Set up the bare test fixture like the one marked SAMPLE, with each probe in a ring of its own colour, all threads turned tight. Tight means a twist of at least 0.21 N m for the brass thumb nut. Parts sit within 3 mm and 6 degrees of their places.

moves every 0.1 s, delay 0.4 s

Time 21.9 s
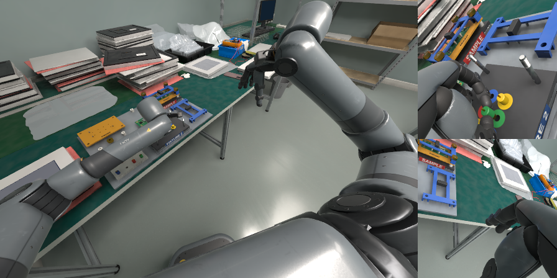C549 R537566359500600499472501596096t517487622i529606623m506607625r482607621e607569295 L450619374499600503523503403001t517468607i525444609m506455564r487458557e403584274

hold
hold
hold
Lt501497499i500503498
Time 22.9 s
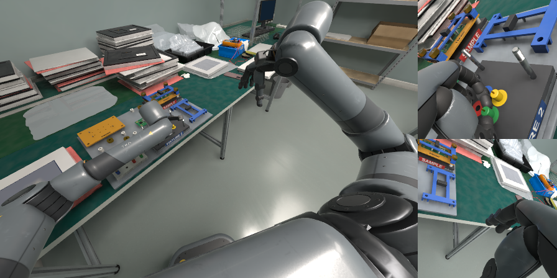C549 R537567359500600499472501596096t517487622i529606623m506607625r482607621e607569294 L450622374499600503523503403003t517469607i525444609m506455564r487458557e403585274

Lt501504501m500500506r500501505
Lt501501500m500500506r500502506
Lm500500506r500501505
L500494500t500499500m500501505r500500504
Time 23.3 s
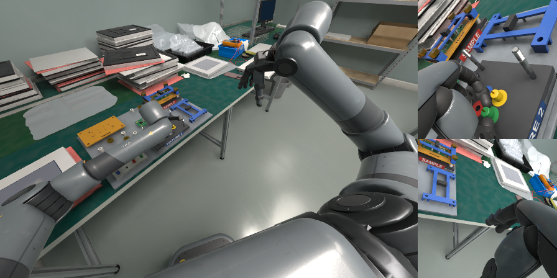C549 R536567359500600499472501596096t517487622i529606623m506607625r482607621e607569295 L450622374499600503523503403007t516472607i525441609m506455564r487458557e403585274

L500481500
L496469494m500500502r500500502
L489463484500501500500r500500501
L480467472500503500500
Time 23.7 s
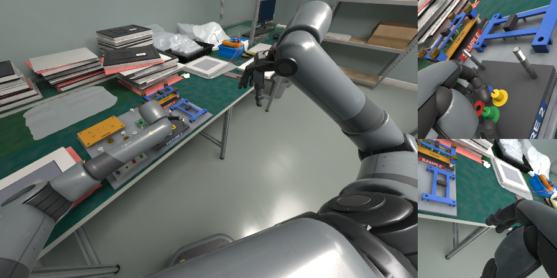C549 R536567359500600499472501596096t517487622i529606623m506607625r482607621e607569295 L449622373499600503523503403013t517474607i526434609m506456572r487460564e403585274

L473478462500504500500e467492469
L469490457499504500500
L468497455499505499500
L469503455499505499500
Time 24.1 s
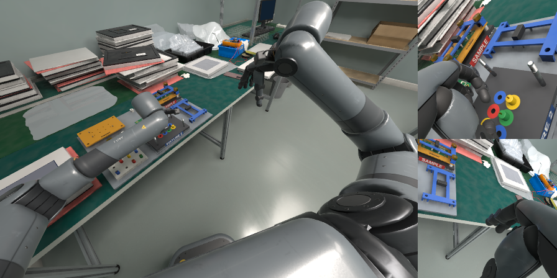C549 R536567359500600499472501596096t517487622i529606623m506607625r482607621e607569294 L446609369499600504522504402012t517474608i526434609m506456575r487460567e396581270

L469507455499505500500
R501499499 L469510456499504500500
L469513456500504500500
L469515456500504500500
